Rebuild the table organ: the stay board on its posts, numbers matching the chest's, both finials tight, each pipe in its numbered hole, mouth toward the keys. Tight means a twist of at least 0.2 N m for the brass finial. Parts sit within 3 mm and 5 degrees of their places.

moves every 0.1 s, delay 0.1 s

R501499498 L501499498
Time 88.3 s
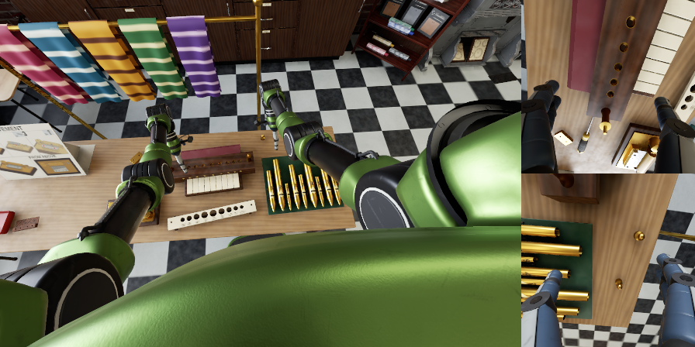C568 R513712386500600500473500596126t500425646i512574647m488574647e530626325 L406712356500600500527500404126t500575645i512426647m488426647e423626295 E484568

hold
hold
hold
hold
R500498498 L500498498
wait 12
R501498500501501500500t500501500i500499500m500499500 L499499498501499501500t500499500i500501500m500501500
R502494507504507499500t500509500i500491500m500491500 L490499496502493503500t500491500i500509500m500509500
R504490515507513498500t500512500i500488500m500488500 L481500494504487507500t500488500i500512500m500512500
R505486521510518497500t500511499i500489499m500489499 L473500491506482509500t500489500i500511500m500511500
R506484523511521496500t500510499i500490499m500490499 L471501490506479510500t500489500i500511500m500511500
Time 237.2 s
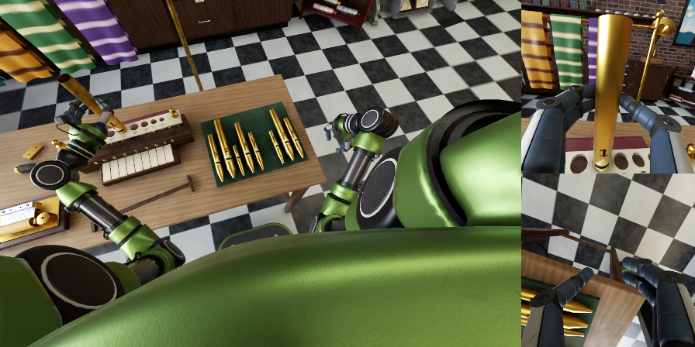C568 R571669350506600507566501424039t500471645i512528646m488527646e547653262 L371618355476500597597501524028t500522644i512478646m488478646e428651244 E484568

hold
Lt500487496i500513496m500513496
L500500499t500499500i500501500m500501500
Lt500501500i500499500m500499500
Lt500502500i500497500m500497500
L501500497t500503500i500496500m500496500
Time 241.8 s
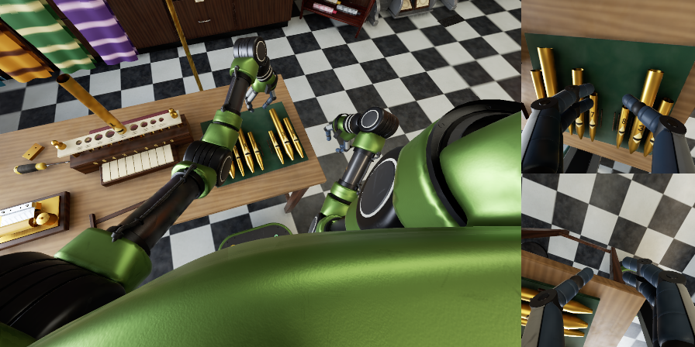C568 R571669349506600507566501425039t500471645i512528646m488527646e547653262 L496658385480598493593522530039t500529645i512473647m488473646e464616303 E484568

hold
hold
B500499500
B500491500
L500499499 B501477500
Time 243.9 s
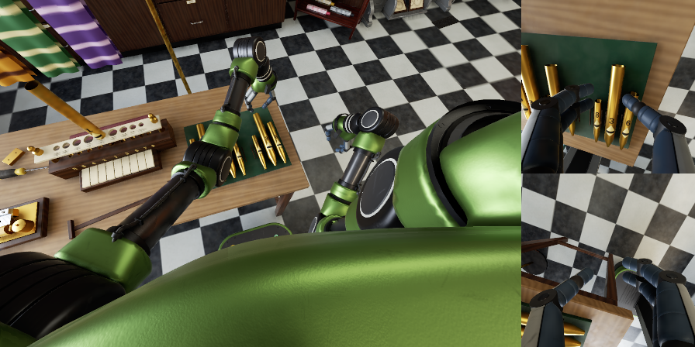C568 R571669349506600507566501425039t500471645i512528646m488527646e547653262 L496658385480598493593521530039t500529645i512473647m488473646e464616303 E484568

hold
L499514500
L498528501
L498536501
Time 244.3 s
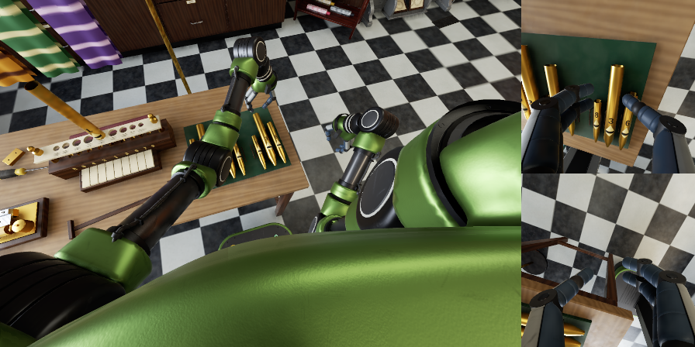C568 R571669349506600507566501424039t500471645i512528646m488527646e547653262 L496659385480598493593522529039t500529645i512473647m488473646e464616303 E484568

L499532500
L499521499
hold
L500503499501500500500
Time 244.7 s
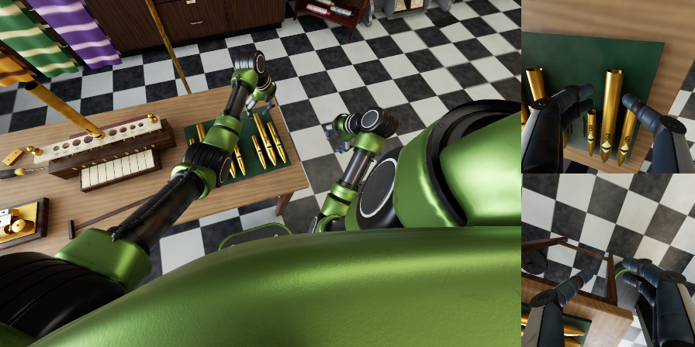C568 R571669349506600507566501425039t500471645i512528646m488527646e547653262 L496670385479598493593522530039t500529645i512473647m488473646e464617302 E484568

hold
hold
L499499499
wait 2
L499498498
hold
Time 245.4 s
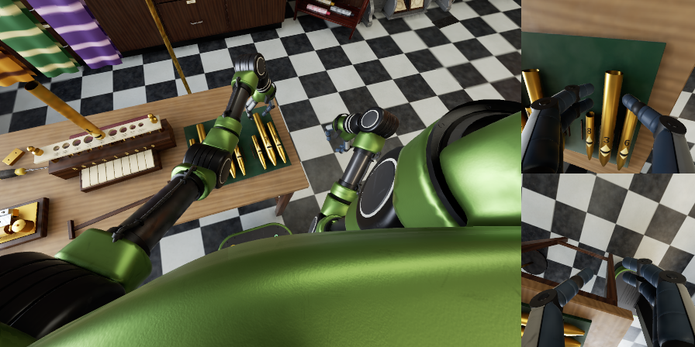C568 R571669349506600507566501424039t500471645i512528646m488527646e547653262 L496671386479598493593522530039t500529645i512473647m488473646e464617302 E484568

hold
hold
L499508498
L499517498
L499521498
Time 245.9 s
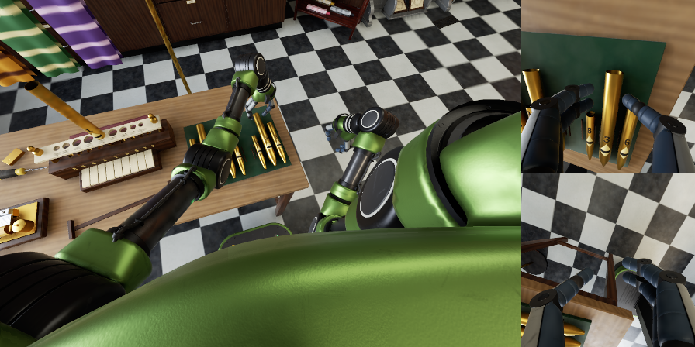C568 R571669349506600507566501425039t500471645i512528646m488527646e547653262 L496671386479598494593522530039t500529645i512473647m488473646e464618302 E484568

L499519498
L499514499
L499509498
L500504499
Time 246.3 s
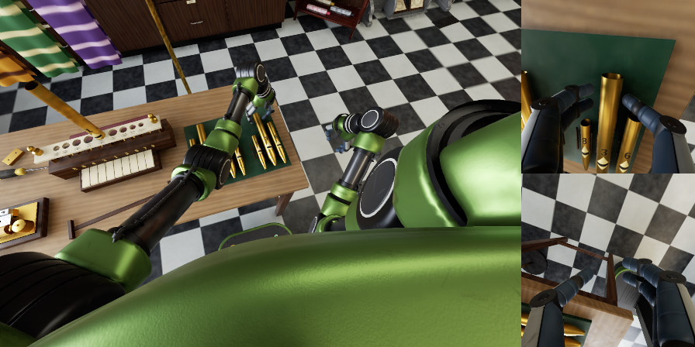C568 R571669349506600507566501425039t500471645i512528646m488527646e547653262 L495678385479598493593522530039t500529645i512473647m488473646e463618301 E484568

hold
L500500499
Lt500497500i500504500m500504500
Lt500489500i500512500m500512500
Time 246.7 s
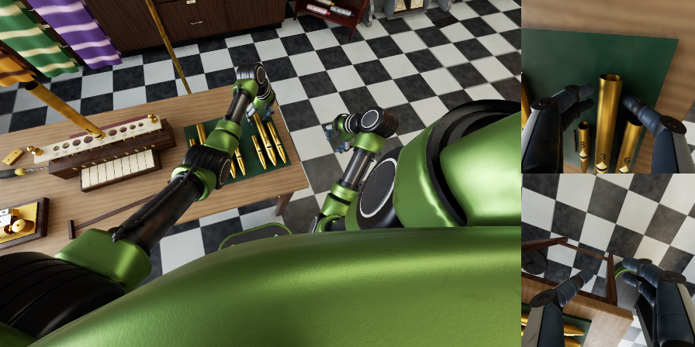C568 R571669349506600507566501424039t500471645i512528646m488527646e547653262 L496679385479598493593522530039t500529645i512473647m488473646e464618301 E484568

hold
Lt500498500i500503500m500502500
Lt500489495i500509496m500508496
Lt500477489i500517492m500517492
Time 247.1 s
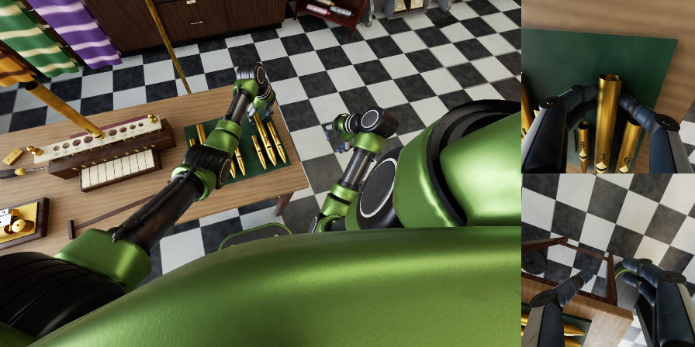C568 R571669349506600507566501424039t500471645i512528646m488527646e547653262 L496679385479598493593522530027t500523646i512479647m488479647e464618301 E484568

Lt500472486i500522490m500521491
Lt500474488
Lt500474487i500523490m500523491
Lt500474488
hold
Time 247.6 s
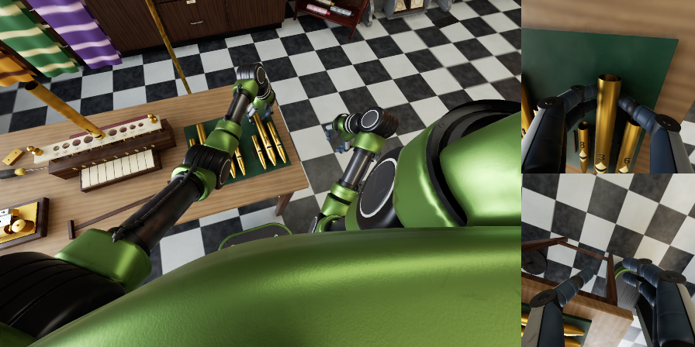C568 R571669349506600507566501425039t500471645i512528646m488527646e547653262 L496679385479598493593522530024t500520644i512480646m488480646e464618301 E484568

hold
E509495
E532481
E563462
E588447
E594443
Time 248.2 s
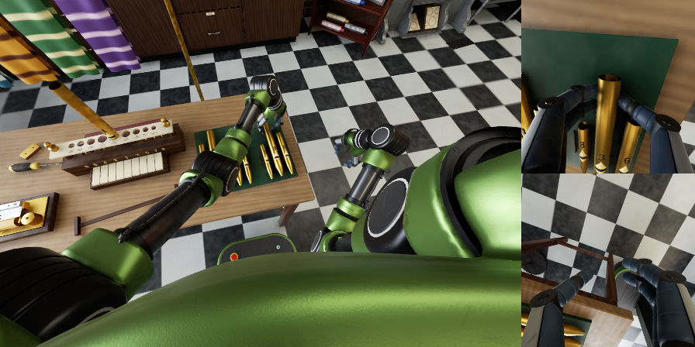C565 R583670339507600506557501418039t500471645i512528646m488527646e550654255 L512680383479598496596522519024t500520644i512480646m488480646e471619303 E490564

E577454
hold
hold
hold
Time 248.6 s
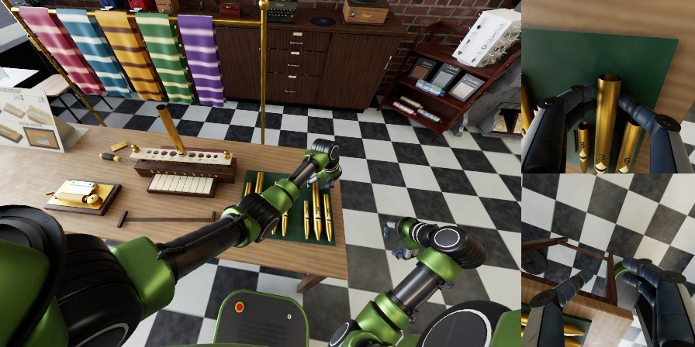C552 R614674299509600504524501403039t500471645i512528646m488527646e553658232 L563684365479598503596522484024t500520644i512480646m488480646e497623305 E511552

hold
hold
hold
hold
L493483499502499500500
